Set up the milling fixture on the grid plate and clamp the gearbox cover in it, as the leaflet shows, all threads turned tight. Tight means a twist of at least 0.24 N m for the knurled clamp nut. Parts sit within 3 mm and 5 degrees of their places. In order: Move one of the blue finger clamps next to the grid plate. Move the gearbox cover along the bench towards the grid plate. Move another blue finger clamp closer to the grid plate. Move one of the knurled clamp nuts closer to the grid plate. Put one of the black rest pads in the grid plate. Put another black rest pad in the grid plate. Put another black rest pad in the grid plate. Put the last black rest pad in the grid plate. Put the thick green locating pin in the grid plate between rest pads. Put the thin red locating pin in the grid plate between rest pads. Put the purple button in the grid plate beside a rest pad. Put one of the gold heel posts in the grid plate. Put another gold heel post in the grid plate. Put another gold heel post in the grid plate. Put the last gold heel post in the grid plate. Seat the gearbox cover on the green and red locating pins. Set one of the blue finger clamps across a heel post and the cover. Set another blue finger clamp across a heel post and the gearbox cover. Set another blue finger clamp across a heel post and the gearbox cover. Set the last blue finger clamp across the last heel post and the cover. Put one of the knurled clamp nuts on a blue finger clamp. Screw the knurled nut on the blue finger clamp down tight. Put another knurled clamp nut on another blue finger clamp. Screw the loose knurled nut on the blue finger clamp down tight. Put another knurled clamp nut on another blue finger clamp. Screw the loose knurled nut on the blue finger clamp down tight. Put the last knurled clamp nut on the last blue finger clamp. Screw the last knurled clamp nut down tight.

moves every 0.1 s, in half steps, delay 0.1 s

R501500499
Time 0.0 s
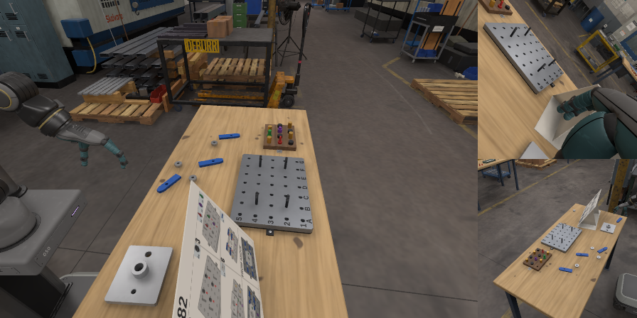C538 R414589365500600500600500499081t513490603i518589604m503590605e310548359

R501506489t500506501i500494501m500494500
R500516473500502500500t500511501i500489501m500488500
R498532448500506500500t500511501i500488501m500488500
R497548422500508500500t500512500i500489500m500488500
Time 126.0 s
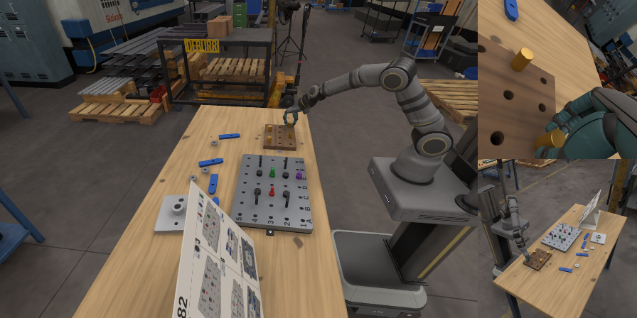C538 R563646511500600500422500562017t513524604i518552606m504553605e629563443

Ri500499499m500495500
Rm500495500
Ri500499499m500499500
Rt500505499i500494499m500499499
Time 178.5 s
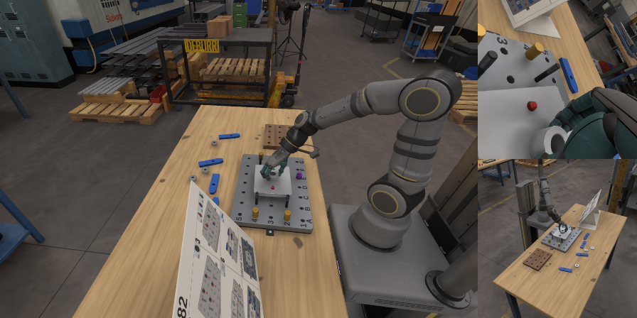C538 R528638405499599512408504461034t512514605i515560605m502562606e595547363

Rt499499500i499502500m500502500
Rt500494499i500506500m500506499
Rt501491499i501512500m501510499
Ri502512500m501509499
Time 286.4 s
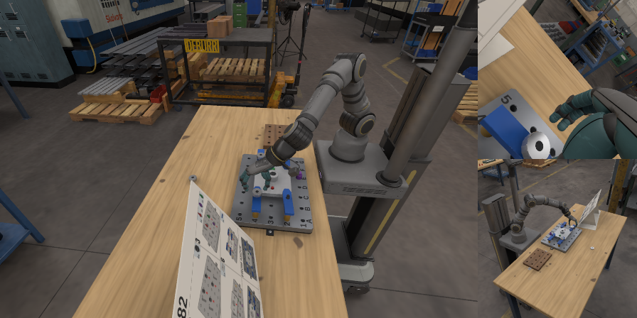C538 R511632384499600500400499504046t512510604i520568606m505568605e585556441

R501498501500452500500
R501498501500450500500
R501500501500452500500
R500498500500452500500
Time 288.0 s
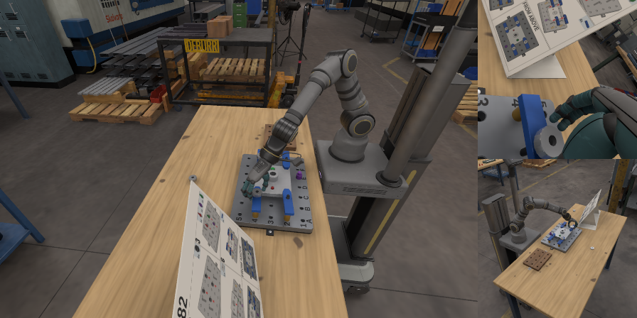C538 R512636384500600500417500445046t512510604i520568606m505568605e582556451

hold
Rt500504500i500496500m500496500
Rt500505500i500495500m500495500
Rt500505500i500495500m500495500
Rt500504500i500494500m500495500
Rt500504500i500494500m500495500
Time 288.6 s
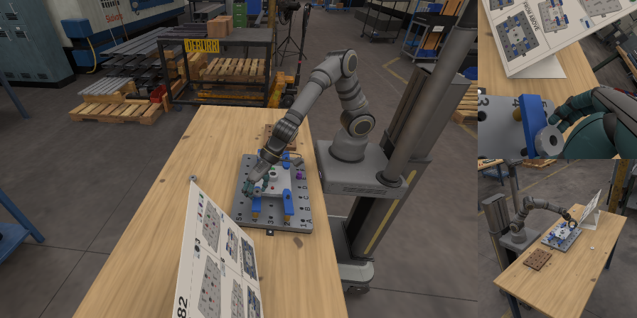C538 R512636384500600500417500445037t513514604i520564606m505564605e582556451

Rt500504500i500494500m500495500
Rt500504500i500494500m500495500
Rt500499500i500494500m500495500
Ri500498500m500498500
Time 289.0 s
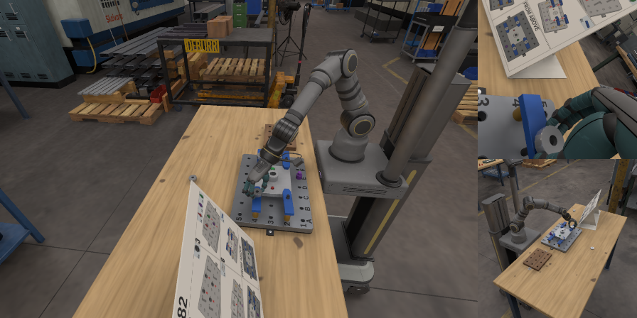C538 R512636384500600500417500445028t513517605i520556606m505557606e582556451

Rt501512498i499494498m500496498
Rt503528491i498487495m500489495
Rt504539483i497480491m499482491
R500498503500502500500i497479491
R498498504500514500500t504538482i496478491m500481491
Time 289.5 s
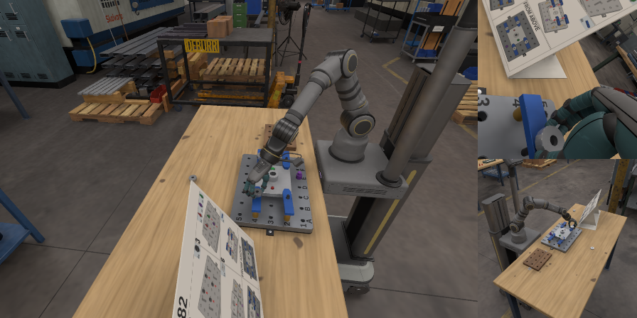C538 R512637383500600500417500445023t513520604i521555605m504556605e582556451

R498498504500524500500
R499498501500532500500e511496479
R498498504500536500500
R498498507500538500500
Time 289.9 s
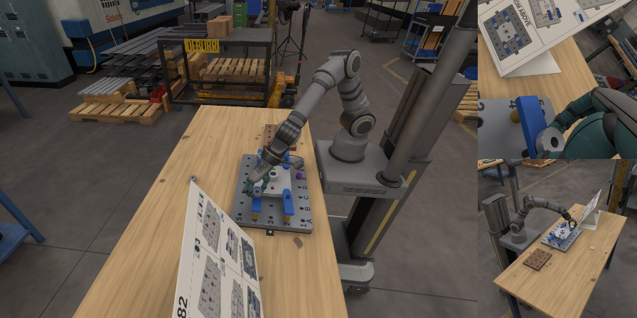C538 R512637383500600500410500456024t510519604i516555605m507556605e584556448

R497498508500538500500
R498498510500538500500
R498498510500536500500
R498498510500530500500t513539482m497480491
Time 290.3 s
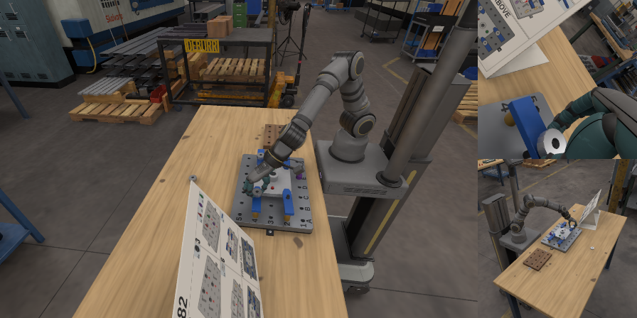C538 R512637383500600500403500475023t505519604i516554605m508556605e585556445

R498498510501524501500
R499498511500518500500t516539482i501480492m496480490
R499498511501516499500
R500498503500500500500t517539481i499481492m496479489
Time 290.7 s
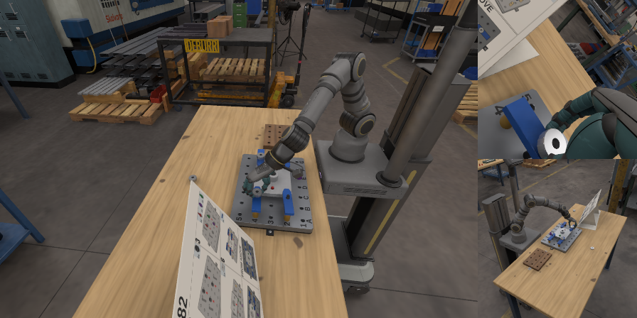C538 R512637383500600499401500487022t505520604i521553605m505556605e585556442

Ri494483493m501482492
Rt514538481i493482493m503486494
hold
Rt514538481i495479491m502484492
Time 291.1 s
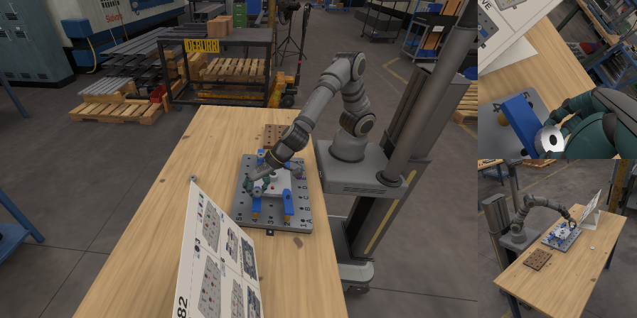C538 R512636384500600500401500486021t508521604i522554606m502554605e585556443

R500500500
R499500499
hold
Rt513538481i492479491
hold
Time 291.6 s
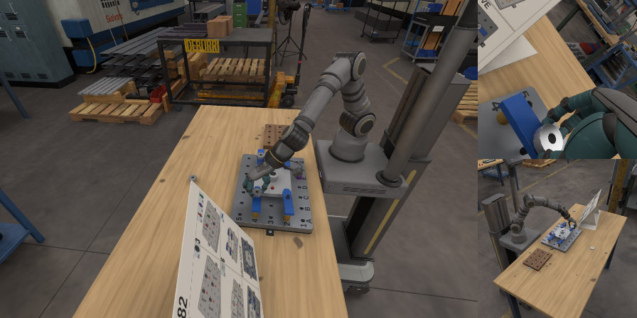C538 R512637384499600500401499486020t510521604i525554605m503554604e586556443

Rt508523492i493487495m501491496
Rt500502500i497499500m499500500
Rt499499500i498502500m499501500
Rt500499500i499503500m500502500
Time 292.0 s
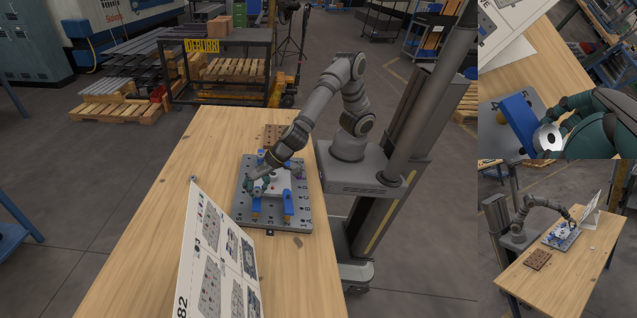C538 R511637384500600500401499486022t510519604i526553605m504554604e585556443

Rt501499499i499503500m500502500
Rt501499499i500504500m500502500
Rt502495500i499509500m500508500
Rt504490500i498513500m501516500
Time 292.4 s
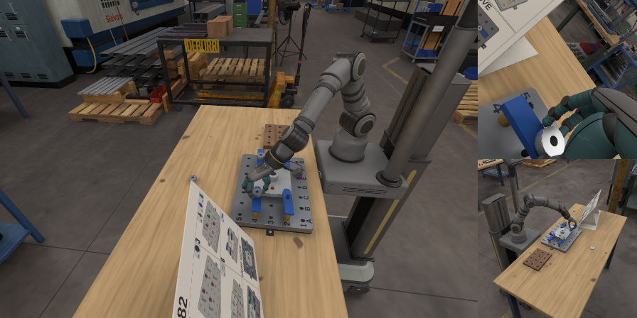C538 R512637383500600499401500486029t509516603i526557605m503558605e585556443

Rt503493501i496510500m502512501
Rm502505500
Rt501500500i497502500m501499500
Rt500501500
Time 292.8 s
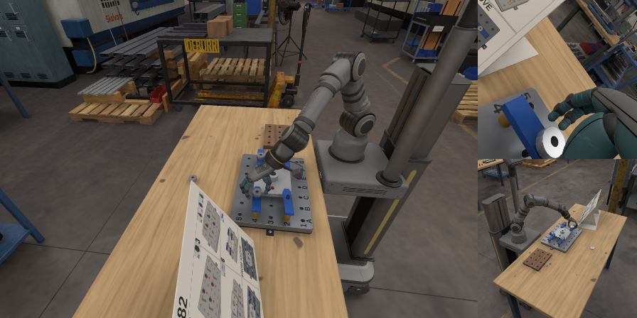C538 R512637383500600499401500486048t512509604i522568605m505570605e585556443

R499490501
R499474499i499500500
R490454504500498500500
R469438517500494500500
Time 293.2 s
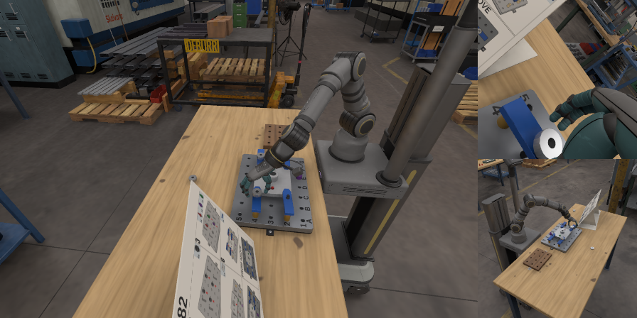C538 R512634383500600500401500486047t512509604i520569605m505569605e586556443

R443442535500492500500
R415462555500490500500
R396490567500488500500
R387514572500488500500
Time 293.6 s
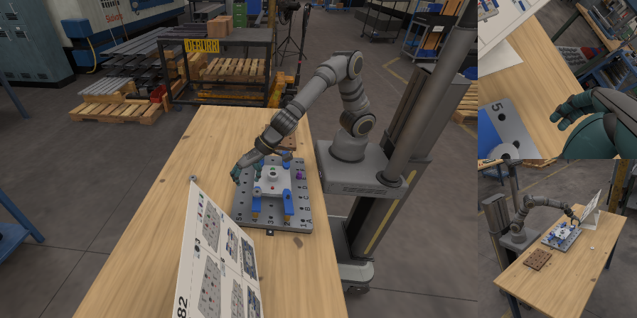C538 R502626389500600500402500481047t512509604i520569605m505569605e584556446

R386528574500488500500
R387536572499488501500
R387540572499488501500
R389542571499488501500
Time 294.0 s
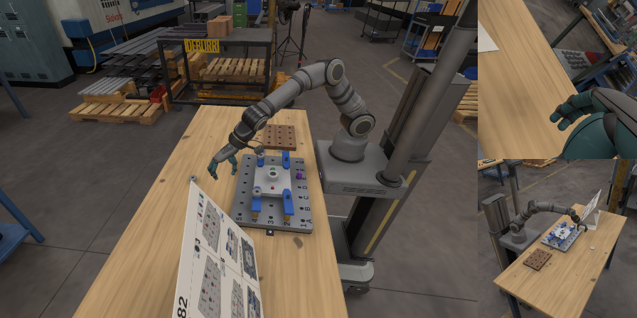C538 R483631400500600500403500474047t512509604i520569605m505569605e573563450

R389544571500488500500
R390548570500488500500
R396550567501490501500
R409552558500490503500
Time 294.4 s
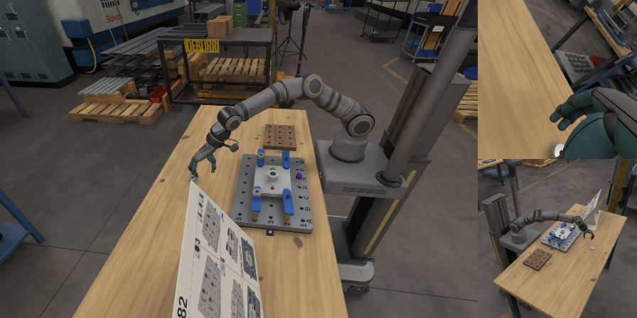C538 R464638411501600500406501467047t512509604i520569605m505569605e560577455

R430550548500492503500
R456548532
R475536520
R490520509
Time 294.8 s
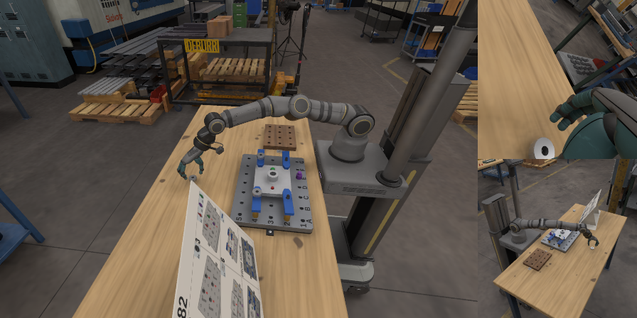C538 R453647419501600500407500463047t512509604i520569605m505569605e552596453

hold
hold
R500498500500498500500
hold
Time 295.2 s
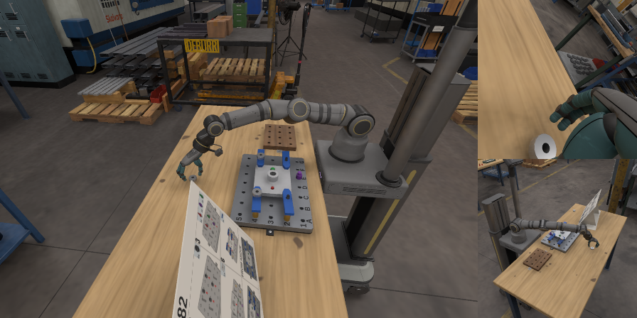C538 R452649419500600500407500463047t512509604i520569605m505569605e551599452

hold
R501500501
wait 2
R500508506
R500516506
